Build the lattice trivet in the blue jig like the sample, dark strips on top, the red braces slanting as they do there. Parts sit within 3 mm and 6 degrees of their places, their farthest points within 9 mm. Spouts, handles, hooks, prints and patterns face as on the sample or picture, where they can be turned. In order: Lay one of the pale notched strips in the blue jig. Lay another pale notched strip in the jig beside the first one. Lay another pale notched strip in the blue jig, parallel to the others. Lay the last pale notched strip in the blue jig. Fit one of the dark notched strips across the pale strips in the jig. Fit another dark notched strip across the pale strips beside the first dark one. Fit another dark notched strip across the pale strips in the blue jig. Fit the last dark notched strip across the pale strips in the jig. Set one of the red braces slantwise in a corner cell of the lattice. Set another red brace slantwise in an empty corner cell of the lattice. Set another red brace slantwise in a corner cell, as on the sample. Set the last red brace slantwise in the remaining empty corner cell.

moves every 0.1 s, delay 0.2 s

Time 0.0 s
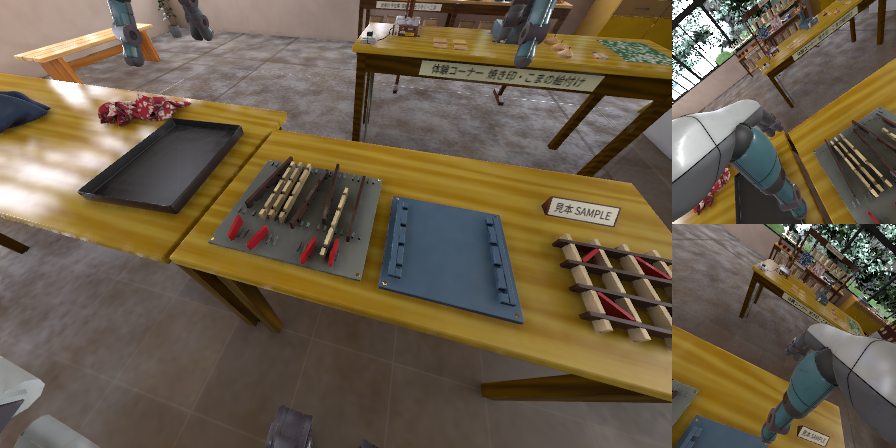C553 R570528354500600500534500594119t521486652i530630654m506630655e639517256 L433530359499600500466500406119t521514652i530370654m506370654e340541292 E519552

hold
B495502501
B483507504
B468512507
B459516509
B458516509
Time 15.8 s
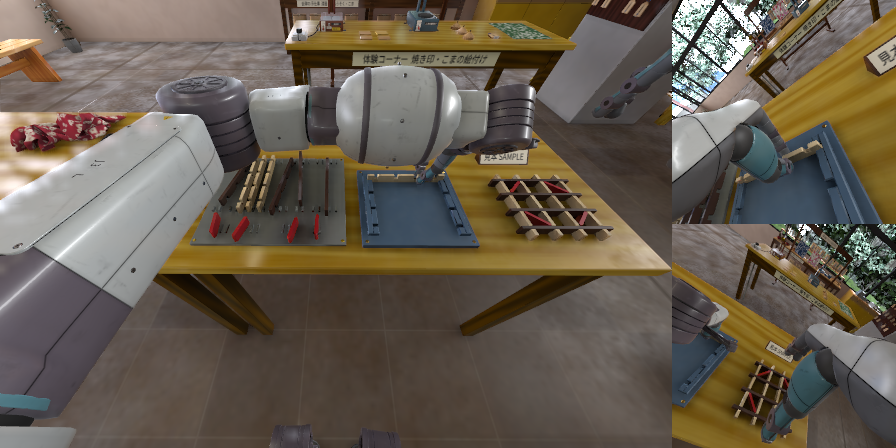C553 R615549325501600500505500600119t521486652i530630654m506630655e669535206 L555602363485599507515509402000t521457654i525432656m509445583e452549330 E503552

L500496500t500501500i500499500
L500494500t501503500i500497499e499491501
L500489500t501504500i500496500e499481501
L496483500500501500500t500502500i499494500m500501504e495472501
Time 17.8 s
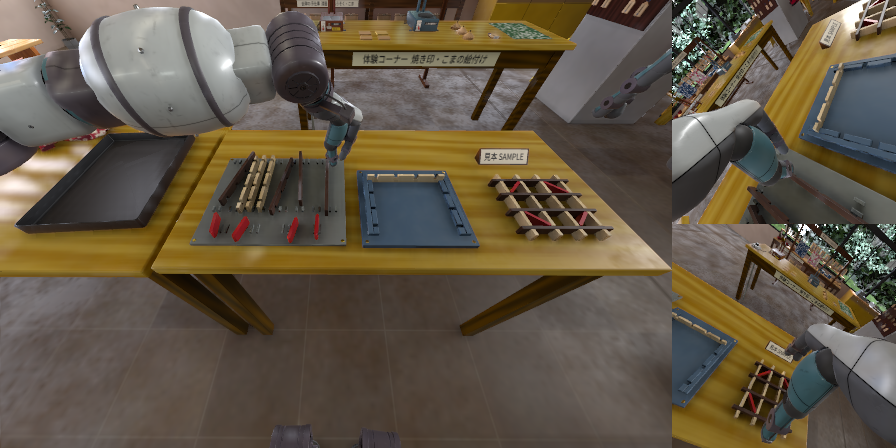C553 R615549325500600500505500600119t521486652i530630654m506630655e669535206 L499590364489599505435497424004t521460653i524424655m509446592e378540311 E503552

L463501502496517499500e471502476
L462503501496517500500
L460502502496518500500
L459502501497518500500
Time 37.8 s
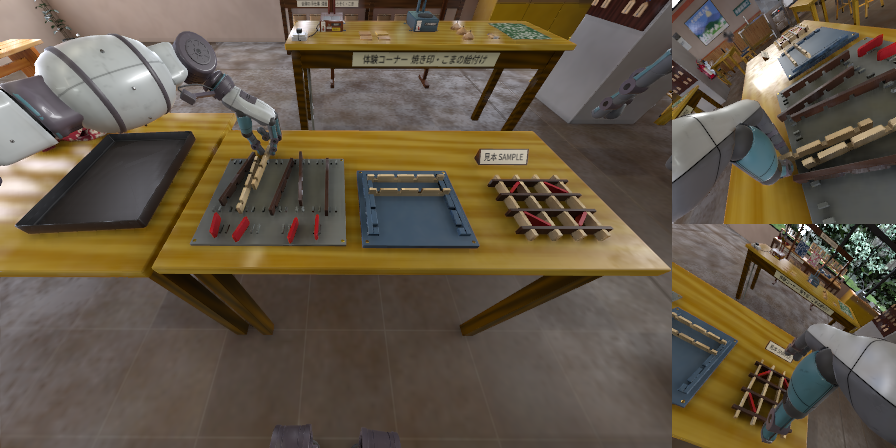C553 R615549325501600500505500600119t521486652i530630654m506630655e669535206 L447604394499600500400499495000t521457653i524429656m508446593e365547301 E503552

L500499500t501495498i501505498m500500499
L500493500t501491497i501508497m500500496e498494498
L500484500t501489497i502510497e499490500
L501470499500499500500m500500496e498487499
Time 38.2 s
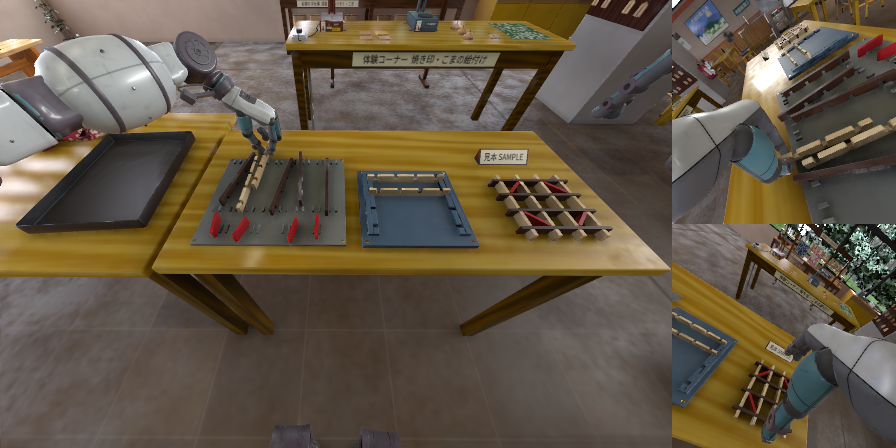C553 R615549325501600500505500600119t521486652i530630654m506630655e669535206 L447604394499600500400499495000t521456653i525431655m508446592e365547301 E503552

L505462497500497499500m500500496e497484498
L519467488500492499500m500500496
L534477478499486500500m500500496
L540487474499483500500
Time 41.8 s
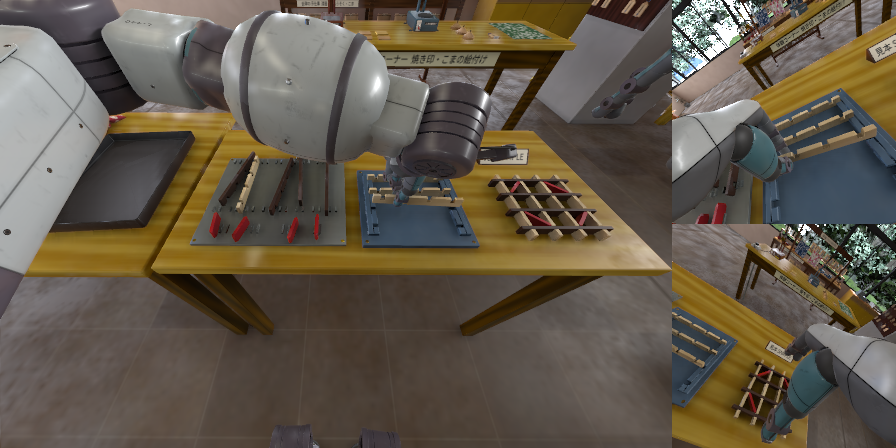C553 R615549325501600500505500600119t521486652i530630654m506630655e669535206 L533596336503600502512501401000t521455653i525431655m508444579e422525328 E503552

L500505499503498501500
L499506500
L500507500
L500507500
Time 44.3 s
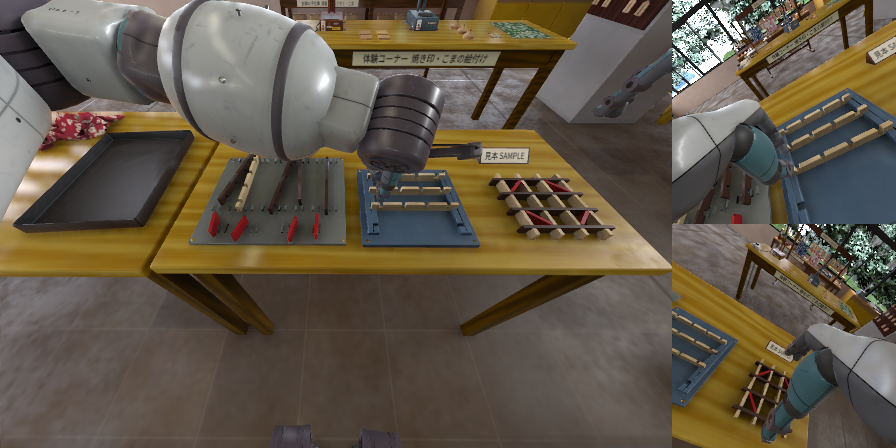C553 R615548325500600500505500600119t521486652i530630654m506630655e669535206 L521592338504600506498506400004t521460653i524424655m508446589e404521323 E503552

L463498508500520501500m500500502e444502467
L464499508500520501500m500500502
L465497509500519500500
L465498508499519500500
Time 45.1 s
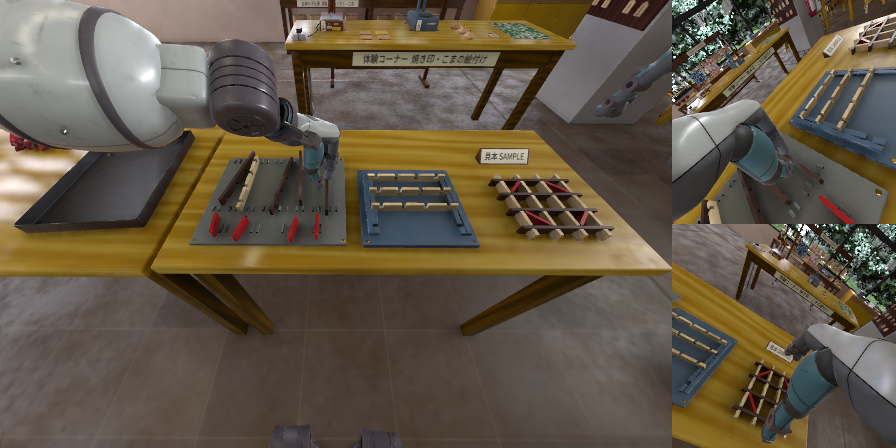C553 R615548325501600500505500600119t521486652i530630654m506630655e669535206 L490590346503600503444504417004t521459653i524424655m508445593e361523296 E503552

L465501508499519501500
L465501509500520501500
L464502509500520501500e485505481
L464502509499519502500
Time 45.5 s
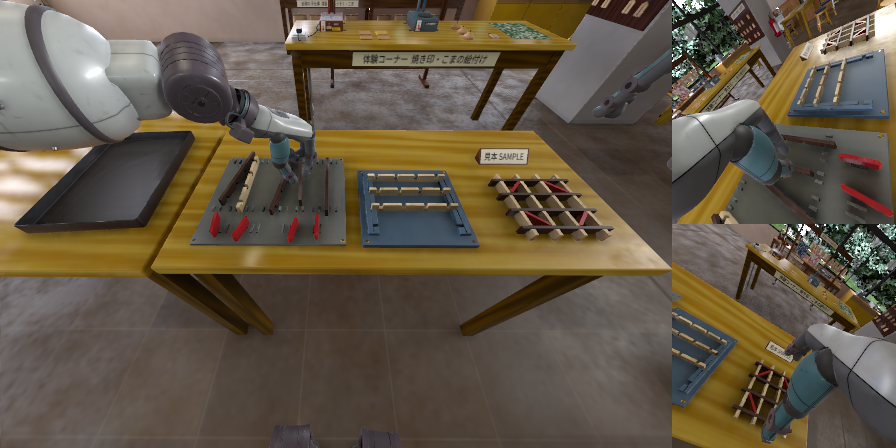C553 R615549325501600500505500600119t521486652i530630654m506630655e669535206 L475590349503600502423503437004t521459653i524424655m508445593e350525284 E503552

L462503509499519502500
L460506509500520502500
L457508509500519502500e493510490
L458509509499518502500e494507492
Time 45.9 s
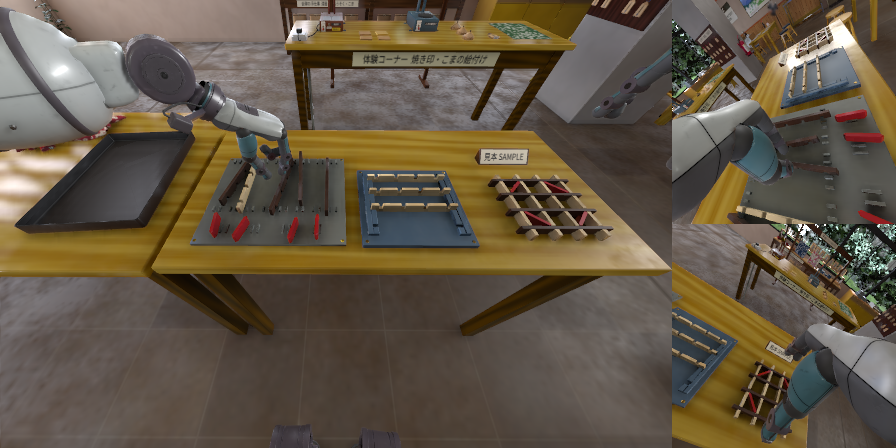C553 R615549325501600500505500600119t521486652i530630654m506630655e669535206 L460591353501600501408502461004t521459653i524424655m508445593e344528277 E503552

L467511507499514501500e497506496
L479513505499509501500
L490508503
L497503500500502501500
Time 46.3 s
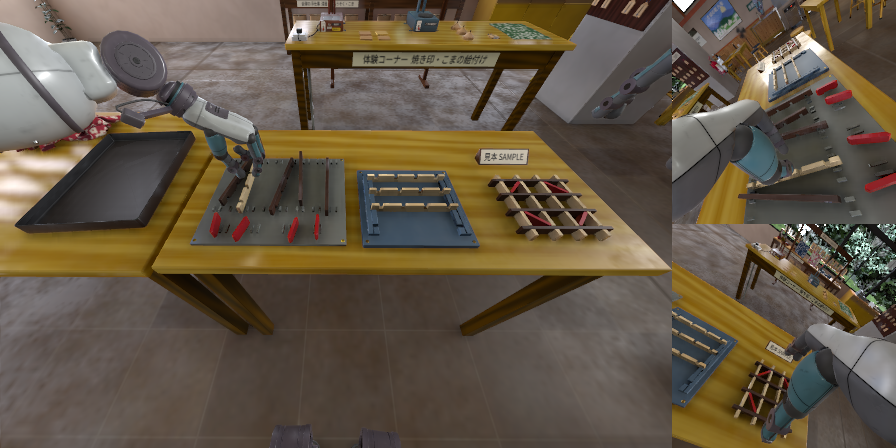C553 R615549325501600500505500600119t521486652i530630654m506630655e669535206 L443595357501600501401501485004t521459653i524424655m508445593e341533273 E503552

L500500500
L500500500500500501500
L500501500
hold
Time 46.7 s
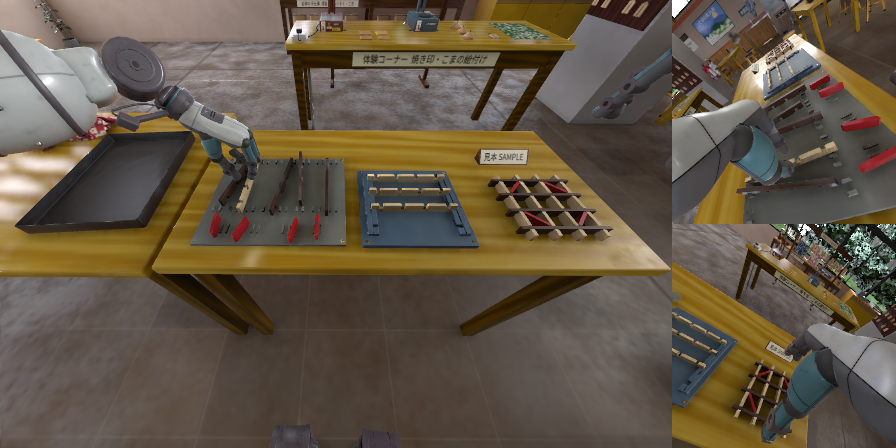C553 R615549325501600500505500600119t521486652i530630654m506630655e669535206 L441597358501600501401501490004t521459653i524424655m508445593e341534274 E503552

hold
L501504500
L501508499
L500511499
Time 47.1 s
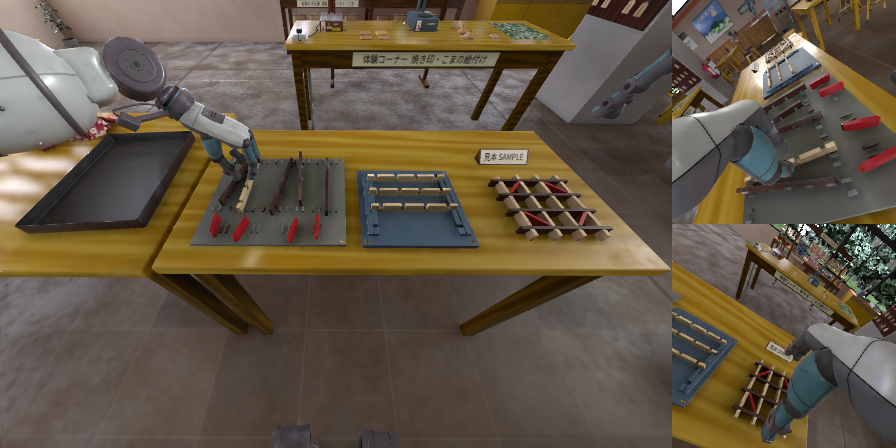C553 R615549325501600500505500600119t521486652i530630654m506630655e669535206 L441597358500600501401500489004t521459653i524424655m508445593e342534274 E503552

L500511500
L500510501
L500509500
L500506500
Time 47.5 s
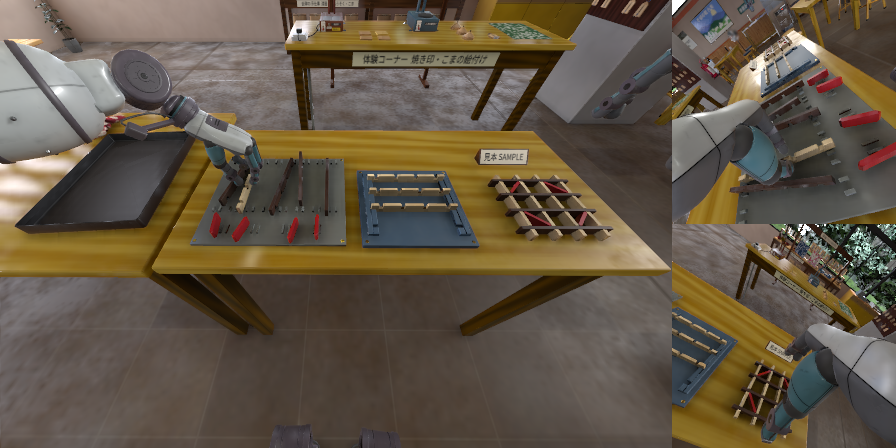C553 R615549325501600500505500600119t521486652i530630654m506630655e669535206 L441602357500600500401500489004t521459653i524424655m508445593e342535274 E503552

hold
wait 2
L500500500t500496500i500505500
L500501500t500494500i501506500
Lt500494500i501507500
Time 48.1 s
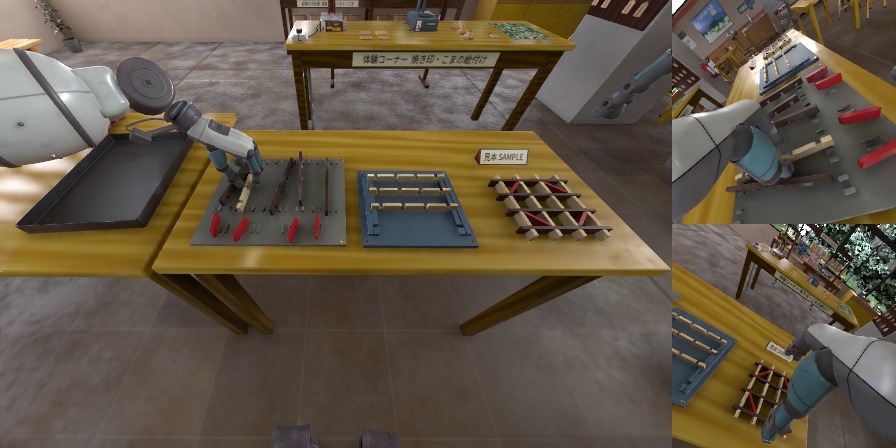C553 R615549325501600500505500600119t521486652i530630654m506630655e669535206 L441604357500600501401500489004t521459653i524424655m508445593e342536274 E503552

Lt500495500i501507500
Lt500497499i500504499m500500499
L500500500t501494497i501507497m500500497
L500493500t501490496i502510496m500501496
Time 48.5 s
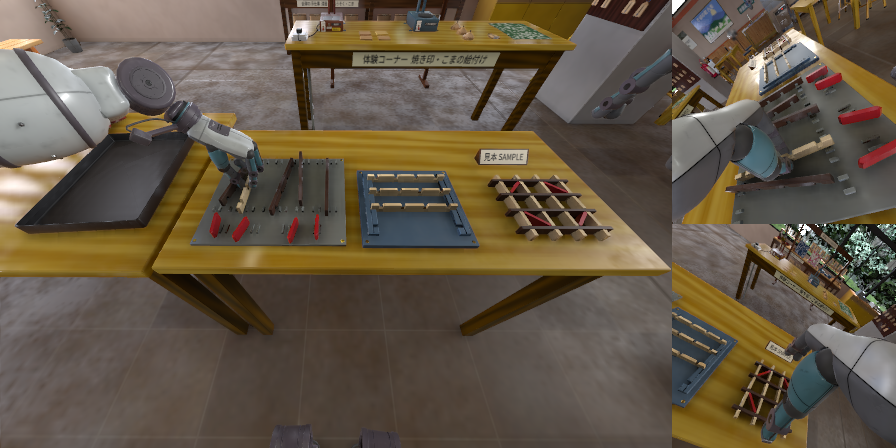C553 R615549325501600500505500600119t521486652i530630654m506630655e669535206 L441604358500600501401500489000t521455654i524430656m508445593e342536274 E503552

L501483500m500500496
L506472498500498500500t501490497m500500496e499488498
L515466495500495500500m500500496e500484499
L531471490500490500500m500500496e503484503
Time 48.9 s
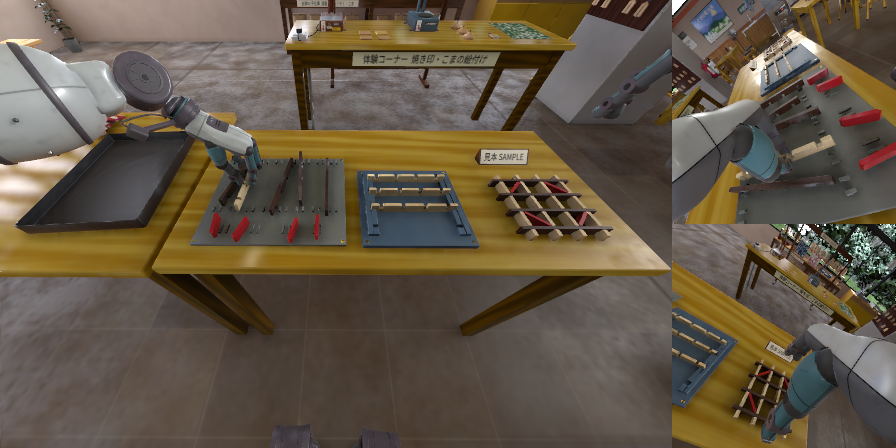C553 R615549325501600500505500600119t521486652i530630654m506630655e669535206 L441601357500600501401500489000t521454653i525431655m508446589e342535274 E503552

Re500501500 L546482486499485500500e506486509
L552490484500482500500m500500496e509485513
L550493485500481500500
L548493485501481499500i501510497m500500496
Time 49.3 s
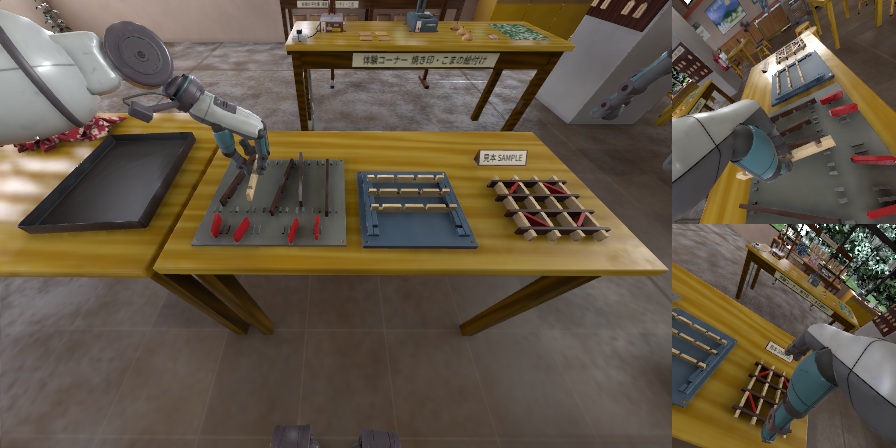C553 R615549325501600500505500600119t521486652i530630654m506630655e669535206 L453590354499600500403499475000t521454653i525431655m509446584e343529276 E503552

L545496485501481499500
L544497486501480499500m500499498e521484523
L543498487500480499500e524485526
L542499487500481500500e528486529
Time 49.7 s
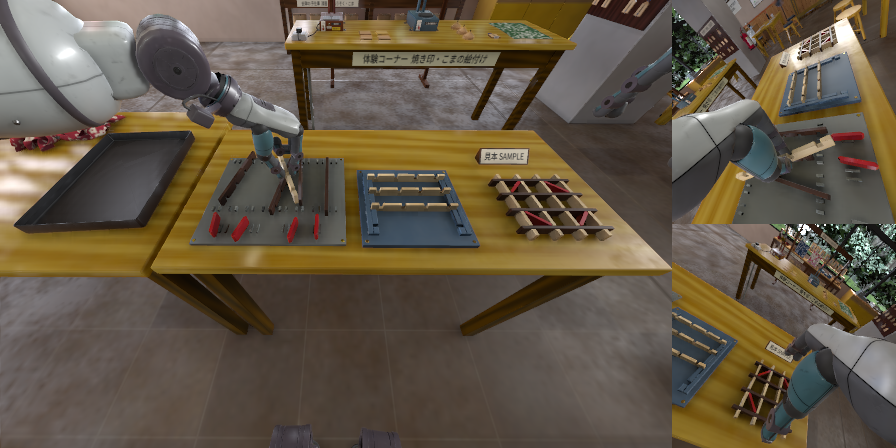C553 R615549325501600500505500600119t521486652i530630654m506630655e669535206 L473587347499600500414499449000t521454653i524431655m509445580e349522283 E503552

L541500487501481500500e532487531
L540500487501480500500
L540499487500480500500
L541500487500481500500e547489535
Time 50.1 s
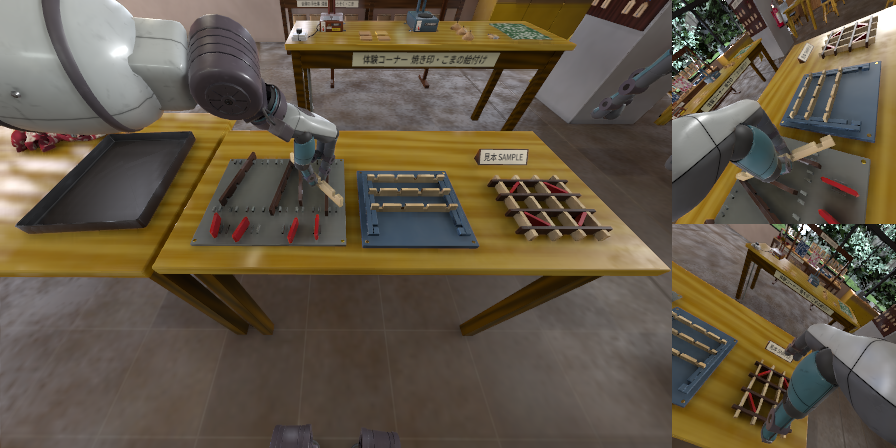C553 R615549325501600500505500600119t521486652i530630654m506630655e669535206 L491587341499600500432499427000t521454653i524431655m509445579e361517295 E503552

L542501487501481500500e553489535
L542501487501480500500e560490534
L543502486500480500500e565491532
L545502486500481501500e571489529
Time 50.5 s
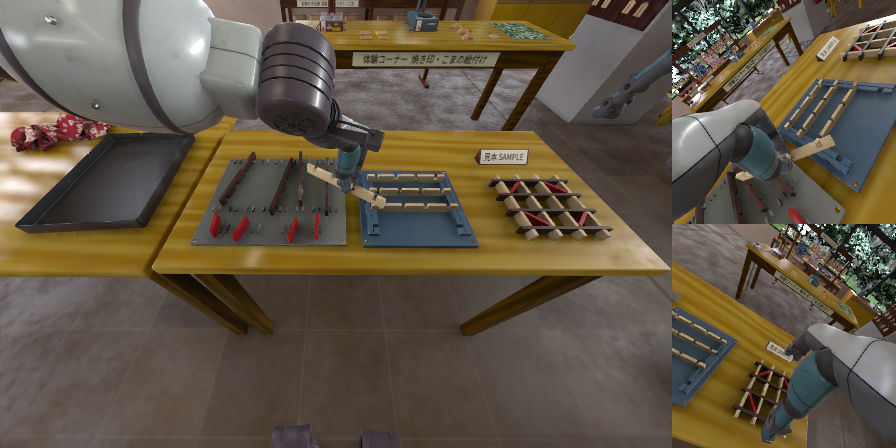C553 R615549325501600500505500600119t521486652i530630654m506630655e669535206 L508586336499600500456500410000t521454653i524431655m509445579e381512310 E503552

L547503485500481501500e575492526
L549504485500481501500e577496522
L551506484501481500500e580499517
L549511484501483500500e576504512
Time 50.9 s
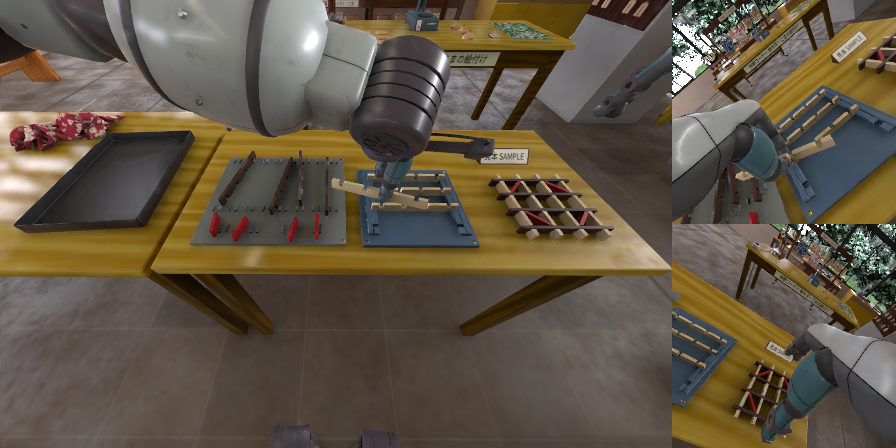C553 R615549325501600500505500600119t521486652i530630654m506630655e669535206 L526587329499600500483500401000t521454653i524431655m509445579e410508322 E503552

L543515486501486500500e567508507
L526517492500492501500
L509517497
L499511500
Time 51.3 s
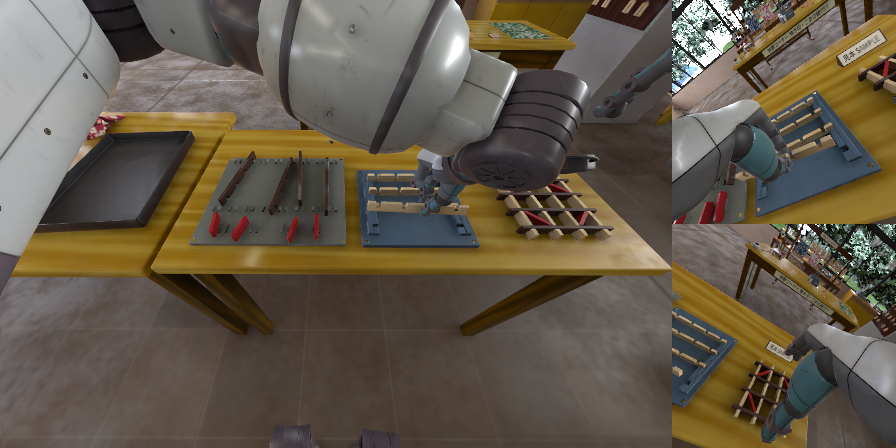C553 R615549325501600500505500600119t521486652i530630654m506630655e669535206 L546591323498600500508500400000t521454653i524431655m509445579e441510327 E503552

L498504501501500499500
hold
Lt503491497
hold
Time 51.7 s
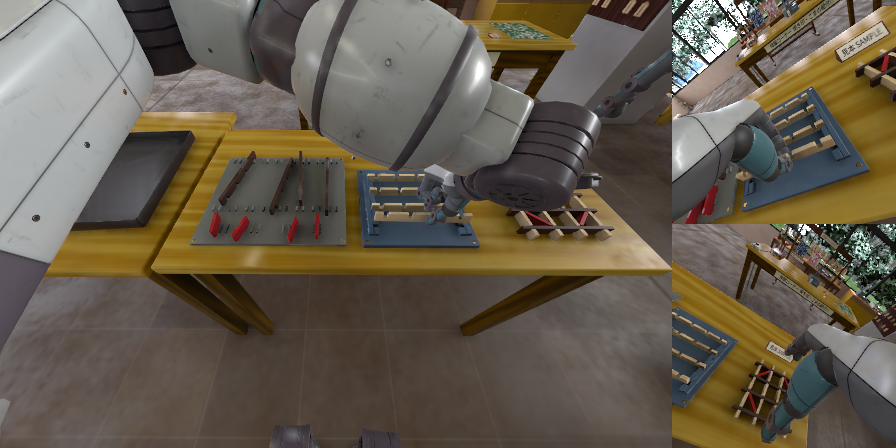C553 R615549325501600500505500600119t521486652i530630654m506630655e669535206 L549596322498600500511501401000t521454653i524431655m509445579e446513328 E503552

hold
L499502499501500501500
L500503499502499502500
L501504499503499502500
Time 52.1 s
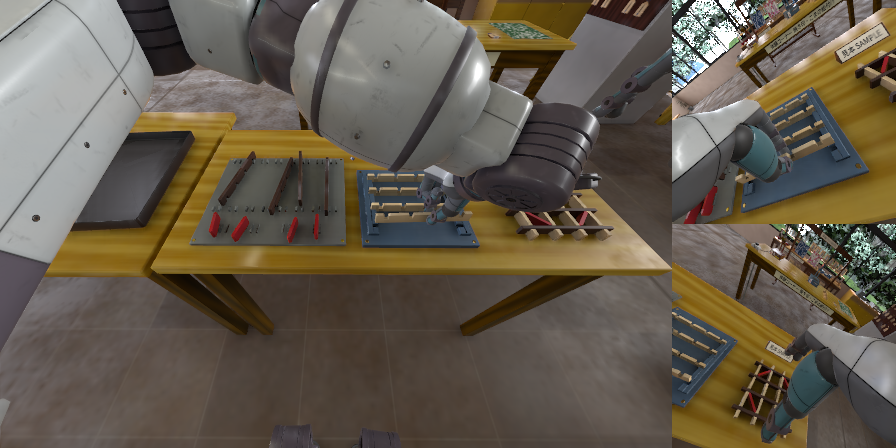C553 R615549325501600500505500600119t521486652i530630654m506630655e669535206 L549596322498600501511501401000t522454653i524431655m509445579e446513328 E503552

L501504499504499502500
L500505499504499502500
L499505500504499502500
L499506500
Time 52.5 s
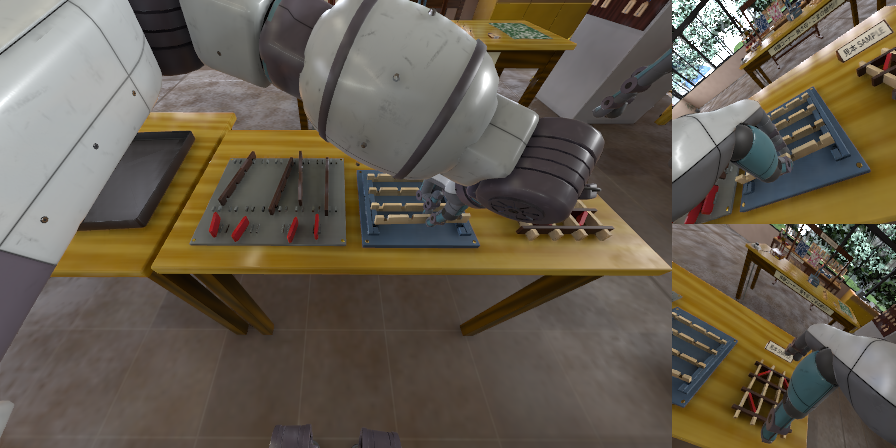C553 R615549325501600500505500600119t521486652i530630654m506630655e669535206 L549597322496600505512505401000t522454653i524431655m509445579e449513328 E503552

L500506500
L501507500
L501507500e503501500
L500507500500500499500t501491498i502510496
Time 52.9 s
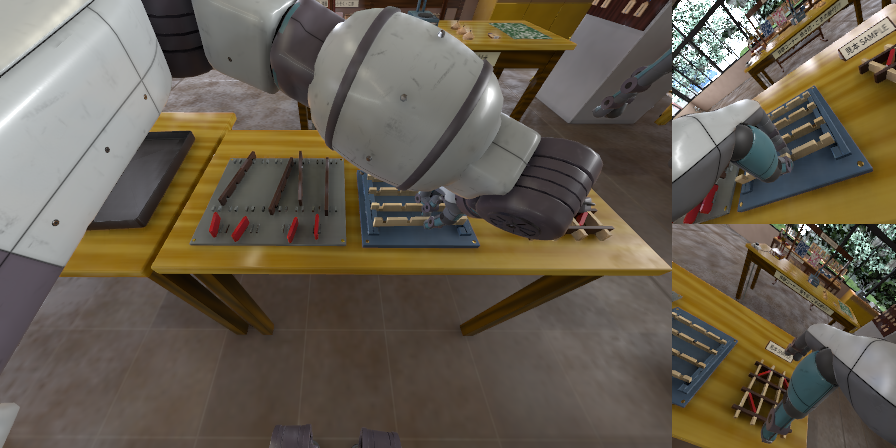C553 R615549325501600500505500600119t521486652i530630654m506630655e669535206 L548600322494599508513509401000t522454653i524431655m509445579e452513328 E503552

L500508500500500498500
L499508500
hold
hold
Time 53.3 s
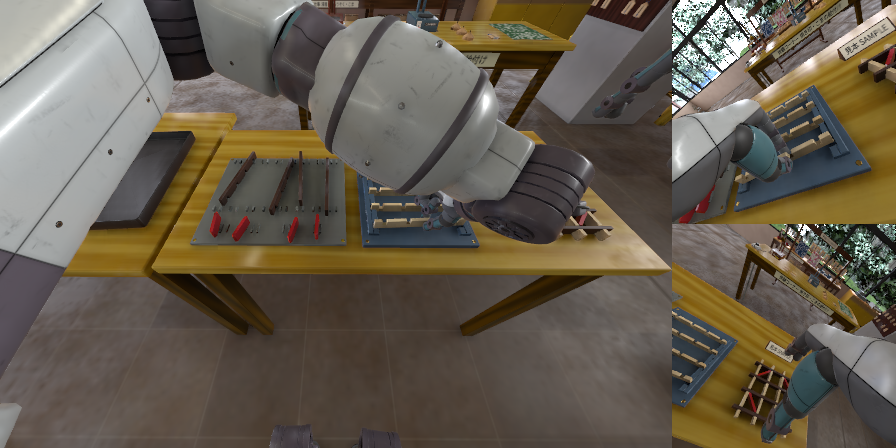C553 R615549325501600500505500600119t521486652i530630654m506630655e669535207 L549601322496600509513509401000t521454653i525431655m509445579e452514328 E503552

hold
L500501500
L500495500
L500491500
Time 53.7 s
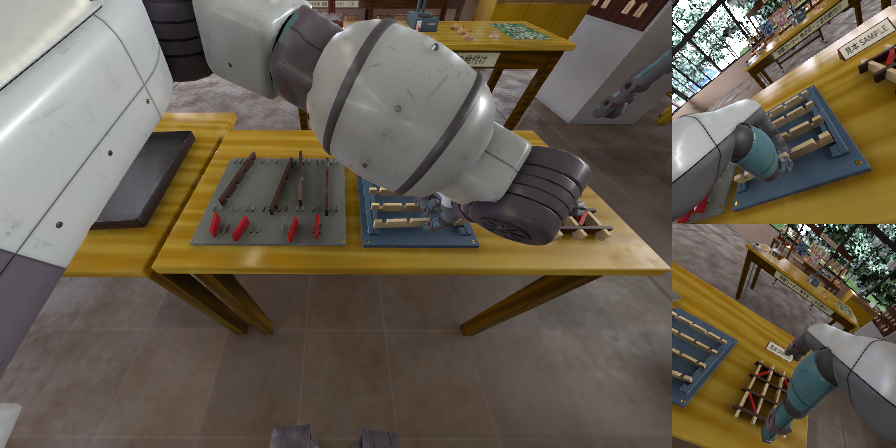C553 R615549325501600500505500600119t521486652i530630654m506630655e669535206 L549601322496600509513509401000t521454653i525431655m509445579e452514328 E503552

L500489500
L500492500
L500497500
hold
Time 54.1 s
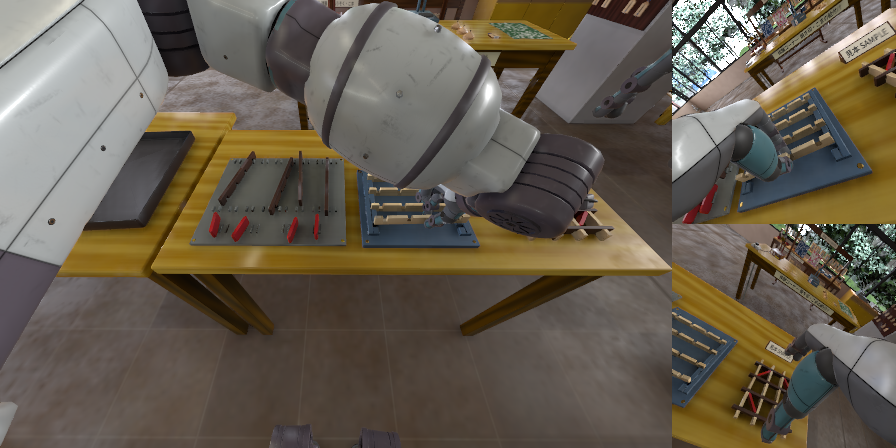C553 R615549325501600500505500600119t521486652i530630654m506630655e669535206 L549598322496600508513509401000t521454653i525431655m509445579e451513328 E503552

hold
L500501500499500501500
L500503500499501502500
L500504500499501503500e505497499
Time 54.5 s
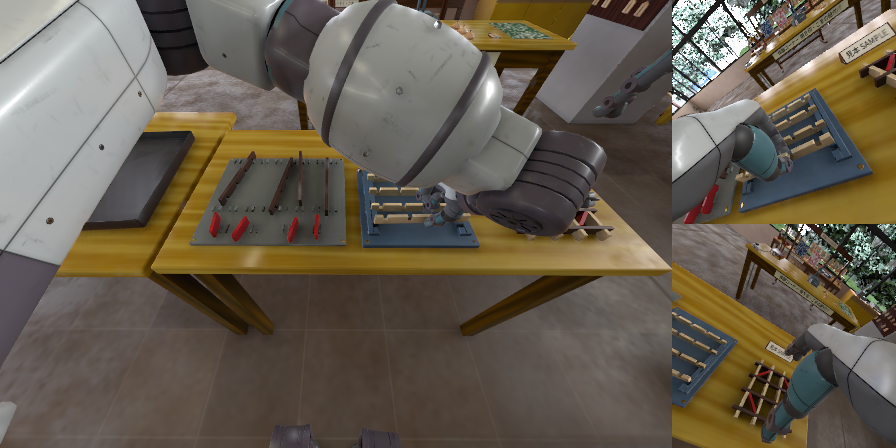C553 R615549325501600500505500600119t521486652i530630654m506630655e669535206 L549598322496600508513509401000t521454653i525431655m509445579e451513327 E503552

L500505500499501503500
L501505500499501502500
L500507500
L500507501
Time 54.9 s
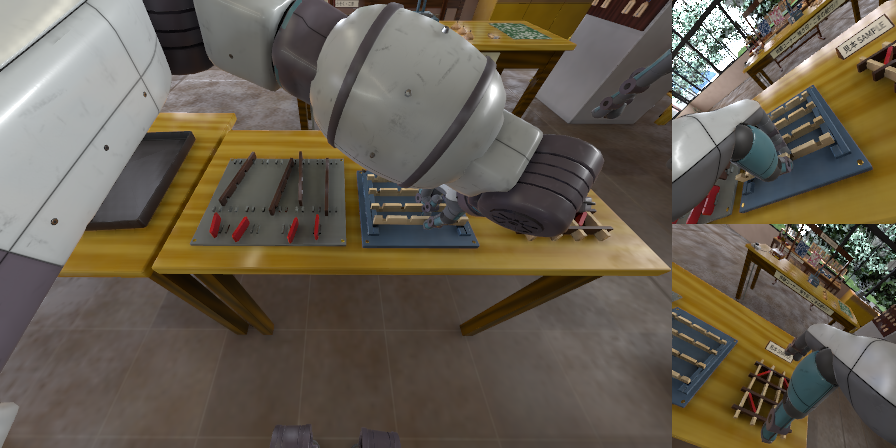C553 R615549325501600500505500600119t521486652i530630654m506630655e669535206 L548600322492599507511508401000t521454653i525431655m509445579e452512327 E503552

L500507500
L500506500500500499500
L500505500501500497500
L499503500
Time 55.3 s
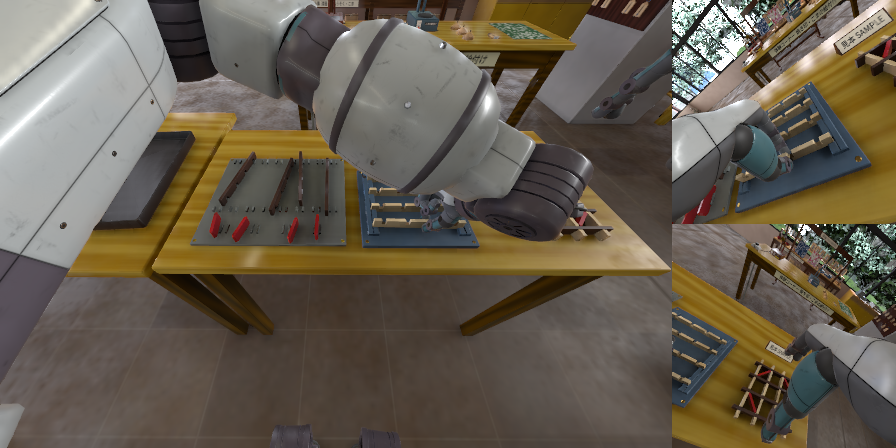C553 R615549325501600500505500600119t521486652i530630654m506630655e669535206 L549603322491599506511507401000t521454653i525431655m509445579e453514328 E503552

hold
hold
hold
Lt501495499i500505499
L500500500t501500500i500501500
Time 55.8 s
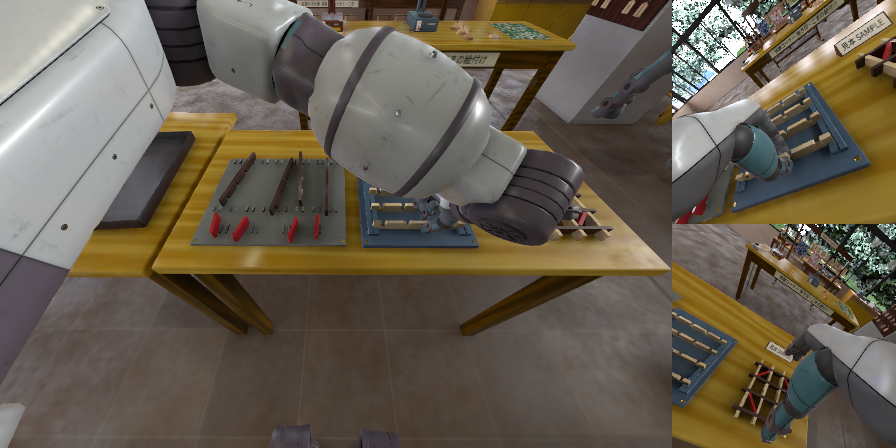C553 R615549325501600500505500600119t521486652i530630654m506630655e669535206 L549604322494600507511508401000t522454653i525431655m509445579e452516328 E503552

L500499500t500501500i500500499
L500498500t500501500i500500499
L500497500t500501500i500499500
L500494500i500499500
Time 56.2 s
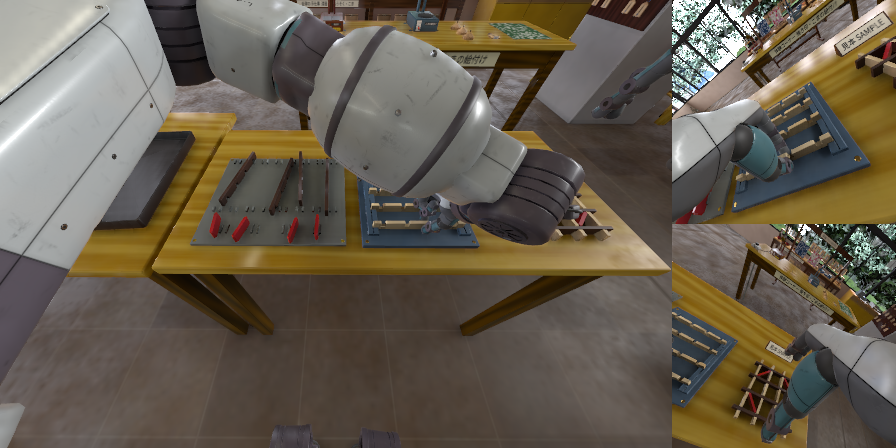C553 R615549325501600500505500600119t521486652i530630654m506630655e669535206 L549603322494600507511508401000t521456654i525430655m509445579e452516328 E503552

L500488500t501504500i500496500e499491498
L499482501499501500500t501503500e495486497
L490480507499507500500m500500502
L479481513499514500500t499500499m500503505
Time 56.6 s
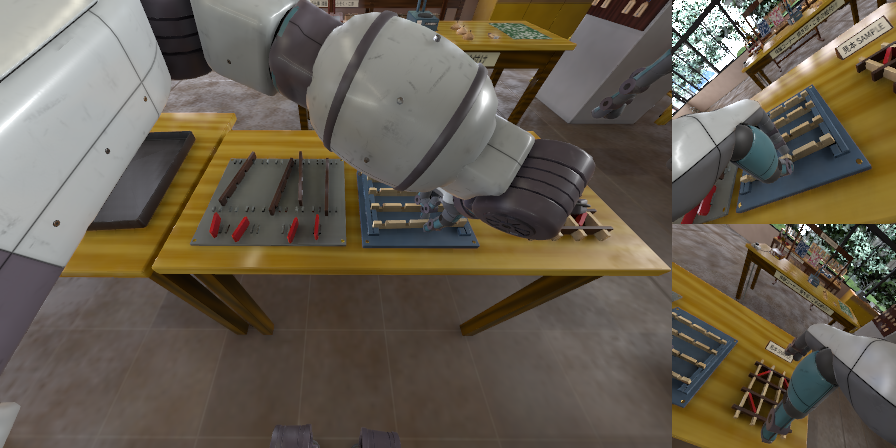C553 R615549325501600500505500600119t521486652i530630654m506630655e669535206 L549600322494600507511508401002t522458654i525427655m509445579e451514328 E503552

L473486517499517500500i499499500m500501508
L472491517499518500500t499500500m500500505
L475495516499519500500m500500503e445497492
L477496515499519500500m500500503e446498490
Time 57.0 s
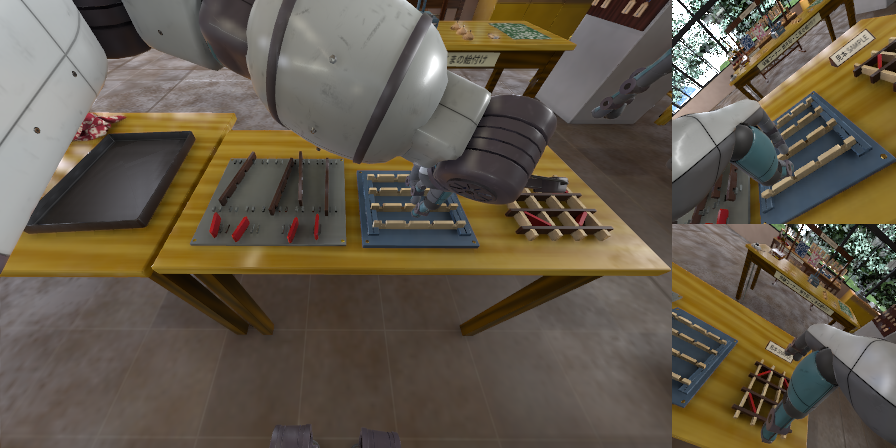C553 R615549325501600500505500600119t521486652i530630654m506630655e669535206 L540593328495600507491506401003t521459653i524425655m509446585e436508326 E503552

L477497515498518500500e450500488
L477499514498518499500m500500503e451505487
L478499514499518499500m500500503e452505486
L478499514499518499500m500500503
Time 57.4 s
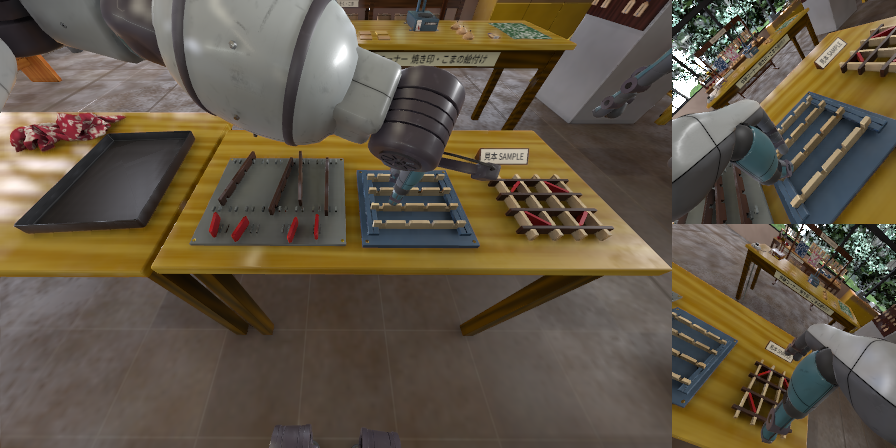C553 R615549325500600500505500600119t521486652i530630654m506630655e669535206 L530591334496600506464504407004t521459653i524424655m509446589e414507323 E503552

L479500513498518500500m500499503
L479500514498518500500
L479500514498518500500e467504484
L479500514498518500500e470501484
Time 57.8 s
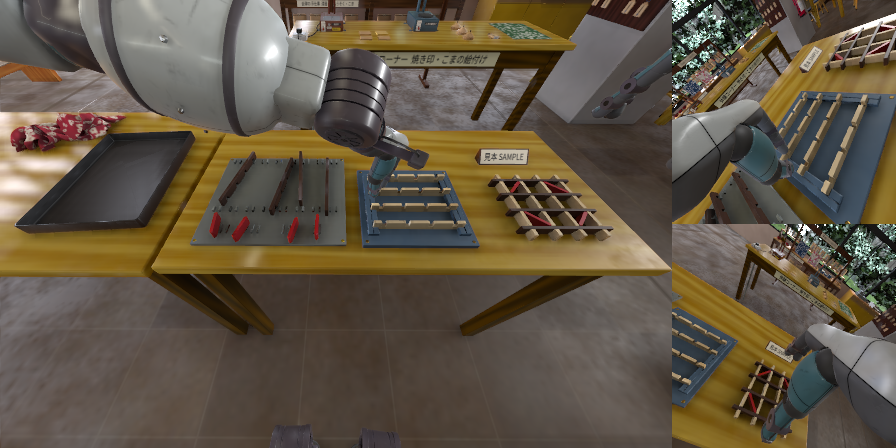C553 R615549325501600500505500600119t521486652i530630654m506630655e669535206 L522591340498600505440503420004t521460653i524424655m509446593e396510317 E503552

L479500514499519500500e472500484
L479501514499519499500e476501485
L478502514498518500500e478504487
L478502515498518500500e483507490
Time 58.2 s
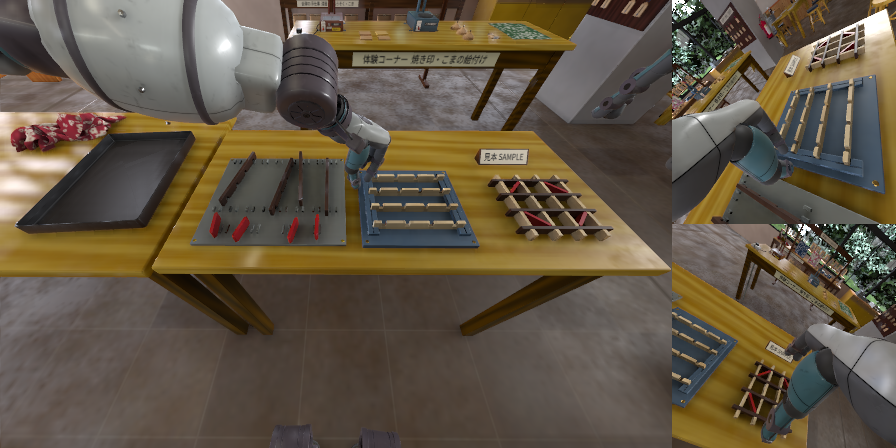C553 R615549325501600500505500600119t521486652i530630654m506630655e669535206 L513591346498600504420501439004t521459653i524424655m509445593e383510310 E503552

L477503516499518500500e483511491
L475503517499518500500e485517493
L474505517499518500500e485522494
L474508517499518500500e489523497
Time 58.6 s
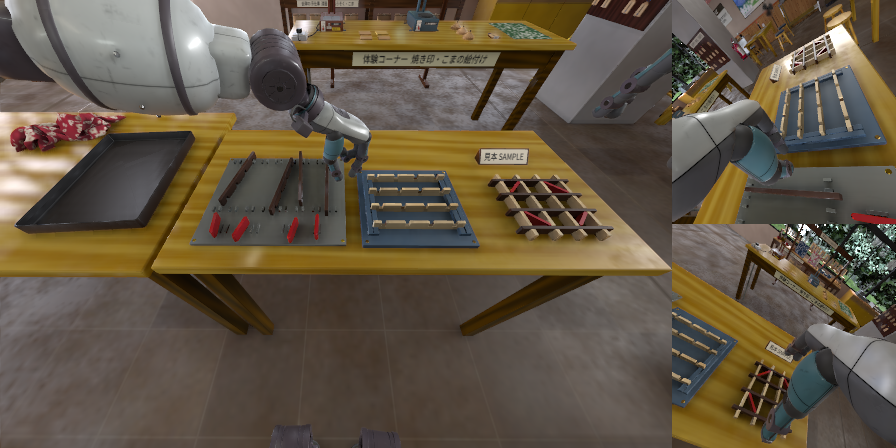C553 R615549325501600500505500600119t521486652i530630654m506630655e669535206 L504592352500600503407501462004t521459653i524424655m509445593e374513305 E503552

L479511514499515500500
L485512509499510501500
L493508505499505501500
L498502502500502500500
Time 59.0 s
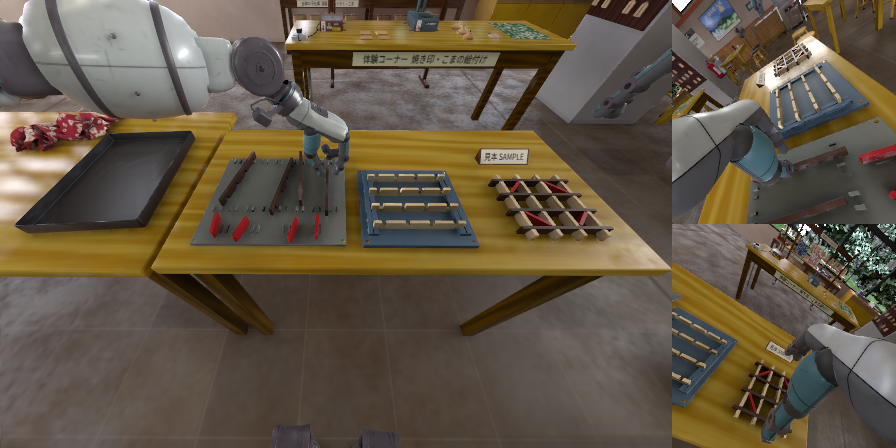C553 R615549325501600500505500600119t521486652i530630654m506630655e669535206 L494596358501600501401501485004t521459653i524424655m509445593e370522304 E503552

hold
hold
L501504499
L501508498
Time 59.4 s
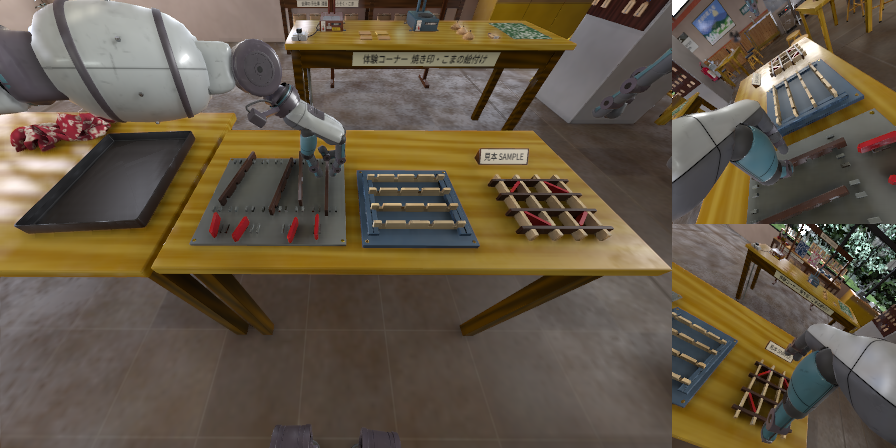C553 R615549325501600500505500600119t521486652i530630654m506630655e669535206 L493597359501600501401501488004t521459653i524424655m509445593e369525304 E503552

L501510499
L500510500
L500510500
L500509500
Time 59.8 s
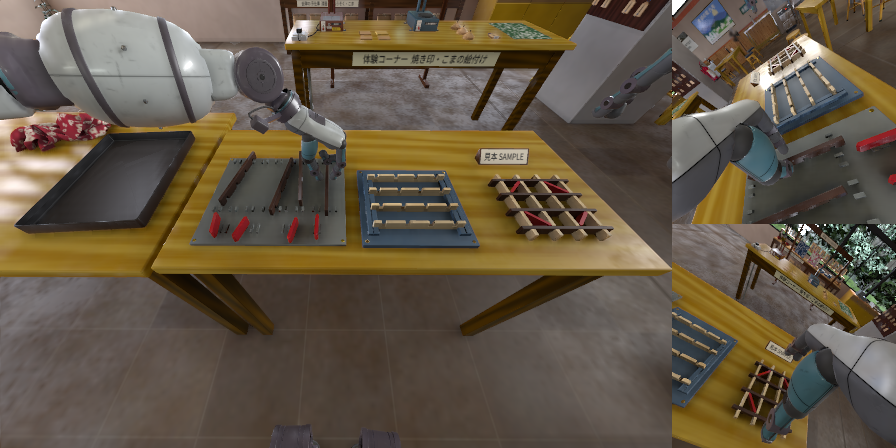C553 R615549325501600500505500600119t521486652i530630654m506630655e669535206 L493600359500600500401501488004t521459653i524424655m509445593e369526304 E503552

L500505500e502497501
L500502500e502497501
hold
hold
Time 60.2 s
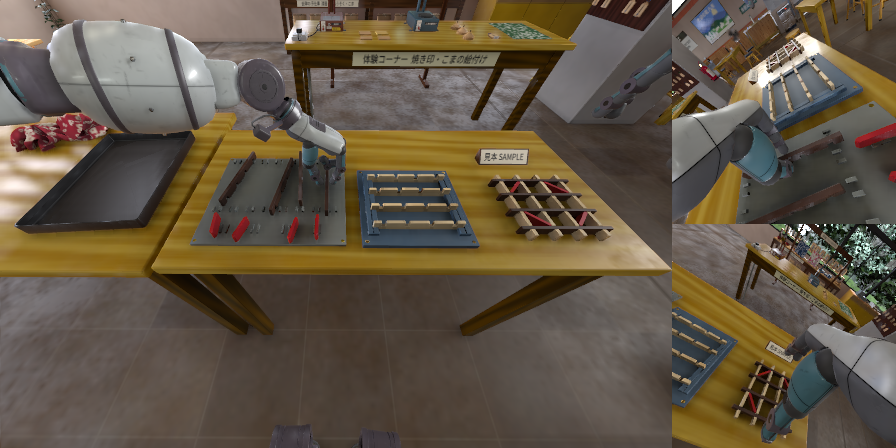C553 R615549325501600500505500600119t521486652i530630654m506630655e669535206 L493603359500600500401501488004t521459653i524424655m509445593e370528304 E503552

L500500500t500498500i500501500
L500502499t500494500i500504500
hold
Lt500495500i500505500
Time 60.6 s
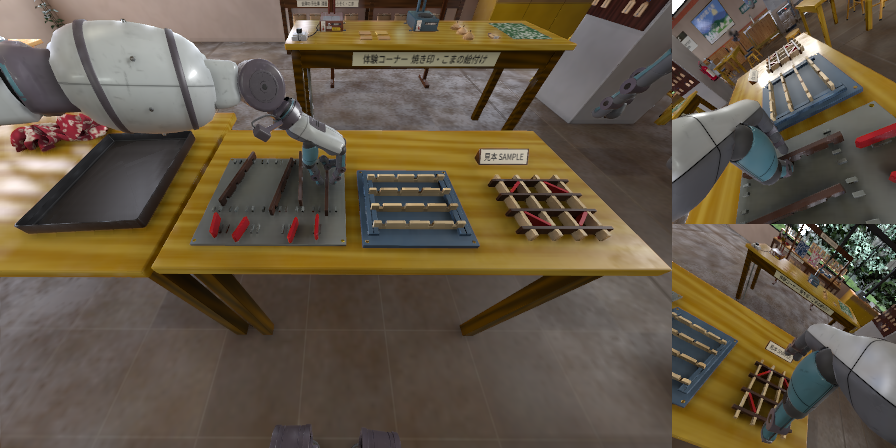C553 R615549325501600500505500600119t521486652i530630654m506630655e669535206 L493603359501600501401501488003t521458653i524425655m509445593e370527304 E503552

Lt500495500i500505500
L501498500t500497499i500502499m500500499
L500492500t501494498i501505498m500500496
L501483500
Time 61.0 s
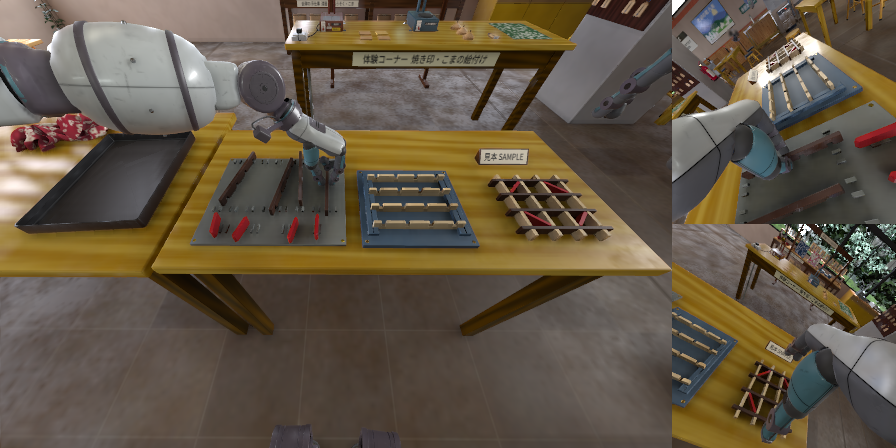C553 R615549325501600500505500600119t521486652i530630654m506630655e669535206 L493603358501600501401501488000t521454654i524429656m509445593e370527304 E503552

L508472499t501493498i501507498m500500496
L518466496m500500496e510480505
L534471493m500500496e521479513
L548479491m500500496e533482520
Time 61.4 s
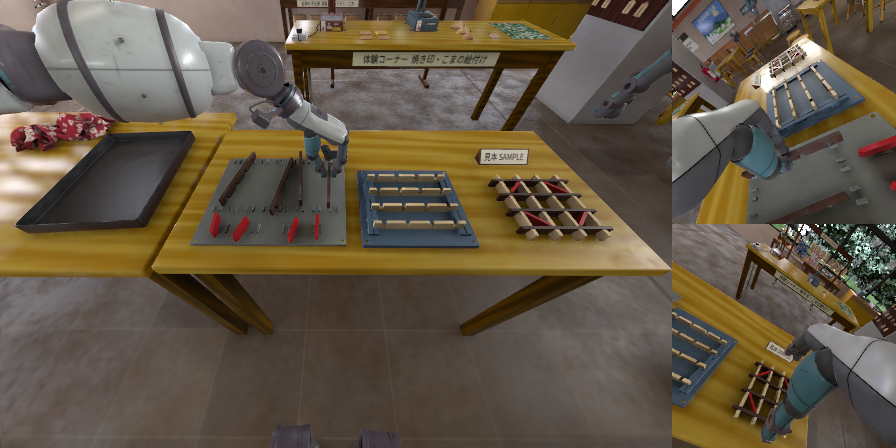C553 R615549325501600500505500600119t521486652i530630654m506630655e669535206 L495595358501600501401501488000t521453653i524429655m509445588e370525304 E503552

L555489489499500501500e539485523
L556492489m500500496e541485522
L556495488500501500500e544486521
L556496488e544488519
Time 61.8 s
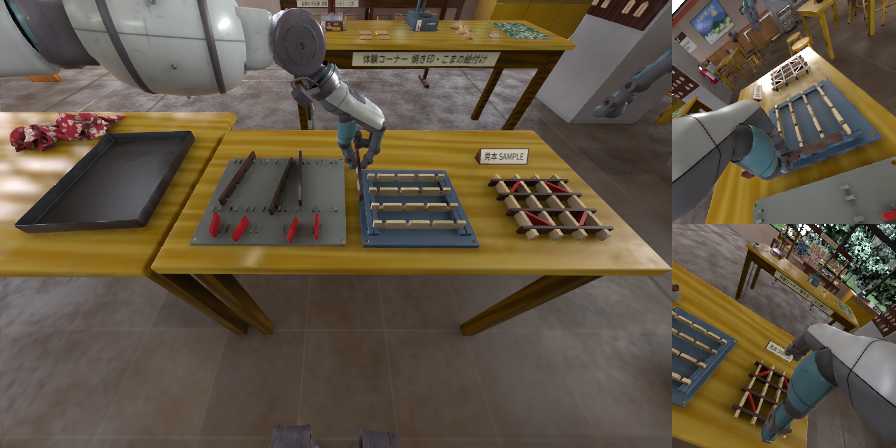C553 R615549325501600500505500600119t521486652i530630654m506630655e669535206 L515587354499600500401499488000t521453653i524429655m509445584e382516311 E503552

L555500488e547491518
L556501489e548491516
L556502488e550491514
L555505488e549494512
